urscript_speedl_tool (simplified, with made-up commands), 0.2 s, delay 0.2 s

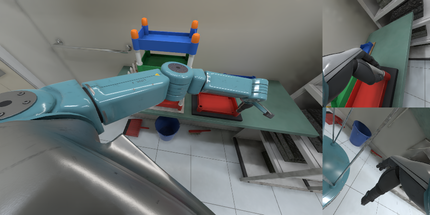R 211 857 -167, 6 100 1, 27 -2 96, 96, tips 15 -12 123, 21 106 124, 4 106 125. L 412 447 327, 3 100 5, -77 6 -63, 12, tips 15 -30 124, 21 -58 126, 4 -56 125. Base. Head 38 53. Camera 1343, 0 80 60, 100 0 0

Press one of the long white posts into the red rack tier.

right: speedl(in_tool([0.000, 0.000, 0.000, 0.00, 0.00, 0.00]), a=5)
right: rq_move(0)
right: set_thumb([0.000, 0.000, 0.000])
right: set_index([0.000, 0.000, 0.000])
right: set_middle([0.000, 0.000, 0.000])
left: speedl(in_tool([-0.003, -0.010, -0.151, 0.00, 0.00, 0.00]), a=5)
left: rq_move(184)
left: set_thumb([0.000, 0.037, 0.000])
left: set_index([0.000, -0.041, 0.000])
left: set_middle([0.000, -0.044, 0.000])
set_base([0.000, 0.000, 0.00])
set_head([0.00, 0.00])
